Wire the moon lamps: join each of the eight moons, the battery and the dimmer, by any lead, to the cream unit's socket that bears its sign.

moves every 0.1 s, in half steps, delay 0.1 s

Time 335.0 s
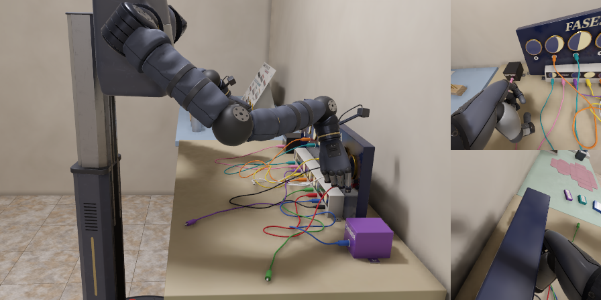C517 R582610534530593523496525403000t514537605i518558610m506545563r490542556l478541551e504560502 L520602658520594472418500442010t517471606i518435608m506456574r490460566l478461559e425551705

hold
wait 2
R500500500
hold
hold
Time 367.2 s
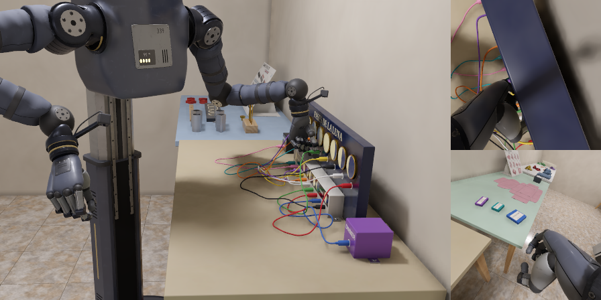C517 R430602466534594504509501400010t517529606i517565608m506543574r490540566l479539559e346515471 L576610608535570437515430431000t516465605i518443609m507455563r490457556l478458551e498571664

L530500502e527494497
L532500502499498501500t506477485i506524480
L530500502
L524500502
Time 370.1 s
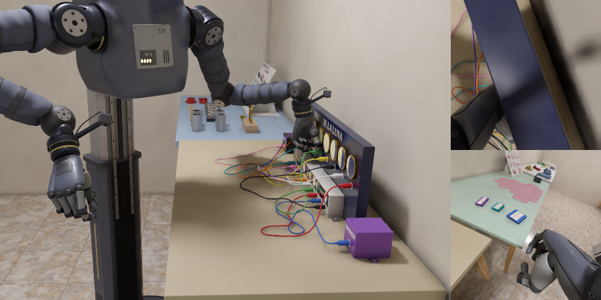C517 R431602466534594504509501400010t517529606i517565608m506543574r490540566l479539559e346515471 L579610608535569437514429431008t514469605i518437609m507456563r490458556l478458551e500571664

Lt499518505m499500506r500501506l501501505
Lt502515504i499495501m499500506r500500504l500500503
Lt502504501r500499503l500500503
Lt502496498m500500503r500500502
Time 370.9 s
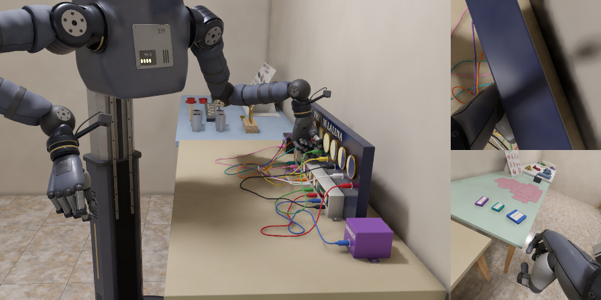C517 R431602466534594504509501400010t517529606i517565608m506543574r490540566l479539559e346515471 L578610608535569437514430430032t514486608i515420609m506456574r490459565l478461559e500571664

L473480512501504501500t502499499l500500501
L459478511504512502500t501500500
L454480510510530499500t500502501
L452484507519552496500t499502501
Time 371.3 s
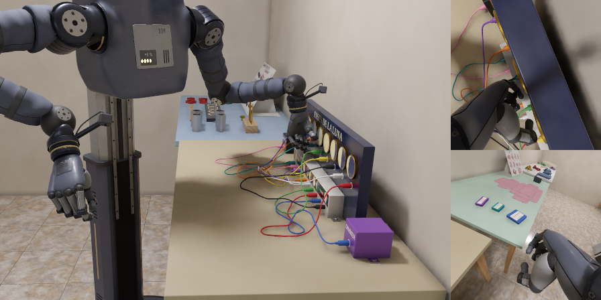C517 R431602466534594504509501400010t517529606i517565608m506543574r490540566l479539559e346515471 L573606610532570437511431429030t516484607i516420609m506456574r490459566l479461560e496569667

L455490504523566495500e503446547
L460496502524570494500i500501500e507442545
L465498500523570489500e503446538
L465496500520570486500e496448537
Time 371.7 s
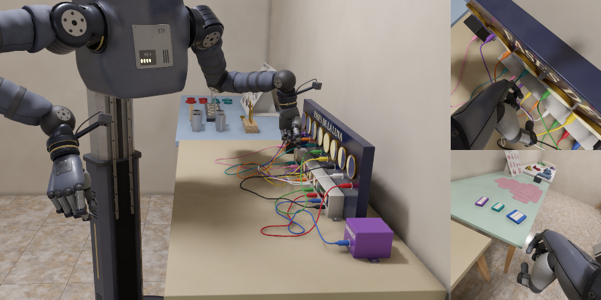C517 R431602466534594504509501400010t517529606i517565608m506543574r490540566l479539559e346515471 L562604611507580440474443422032t516486608i516420609m506456574r490459566l479461560e495559677

L465496503517570484500e479460530
L466496505515570481500e447494511
L467496503512570478500e415522495
L469496505509570475500e401526486
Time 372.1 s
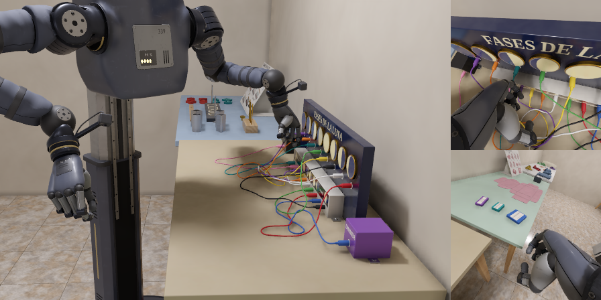C517 R431602466534594504509501400010t517529606i517565608m506543574r490540566l479539559e346515471 L554604612488588454430459441032t516486608i516421609m506456574r490459566l479461560e490552682

L467498506506570475500e396518483
L464498506504572475500e397510481
L464498509499572476500e403500481
L464498509496570476500e414492482
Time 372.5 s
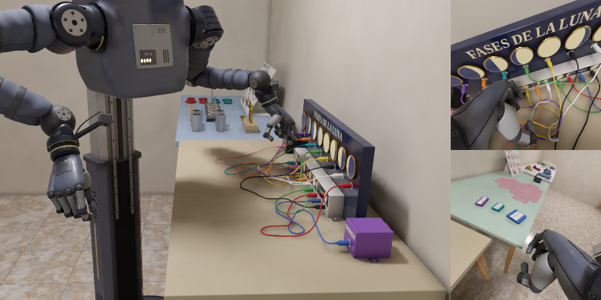C517 R431602466534594504509501400010t517529606i517565608m506543574r490540566l479539559e346515471 L546603613484593466404478486032t516486608i516421609m506456574r490459566l479461560e468556679

L464498509494566479500e432484489
L466498510492558480500e451480494
L470498509492546486500e465484495
L476498506493534490500e475494491
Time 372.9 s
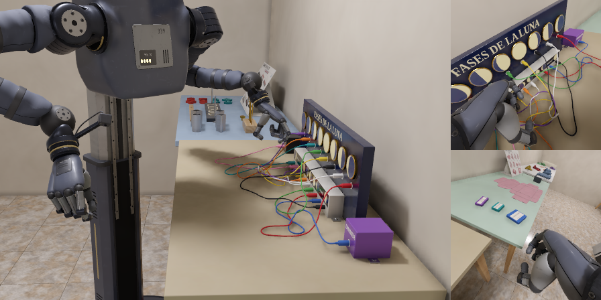C517 R431602466534594504509501400010t517529606i517565608m506543574r490540566l479539559e346515471 L538603615484594470406494534032t516486608i516421609m506456574r490459566l479461560e453553676

L484500504496520493500e483502491
Le493502496
L499500501500502500500
hold
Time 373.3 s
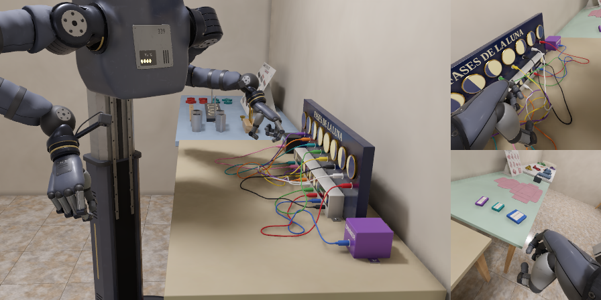C517 R431602466534594504509501400010t517529606i517565608m506543574r490540566l479539559e346515471 L535602616484594470413501549032t516486608i516421609m506456574r490459566l479461560e449552674

hold
hold
hold
hold
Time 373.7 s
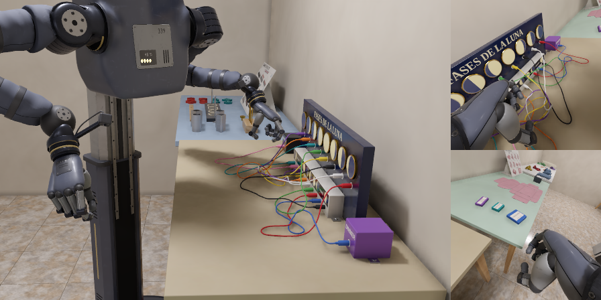C517 R431602466534594504509501400010t517529606i517565608m506543574r490540566l479539559e346515471 L535602617484594470413501549032t516486608i516421609m506456574r490459566l479461560e449552675

hold
hold
hold
hold
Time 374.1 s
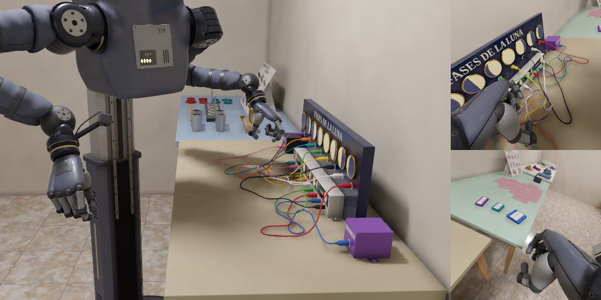C517 R431602466534594504509501400010t517529606i517565608m506543574r490540566l479539559e346515471 L535602617484594470413501549032t516486608i516421609m506456574r490459566l479461560e449552675

done
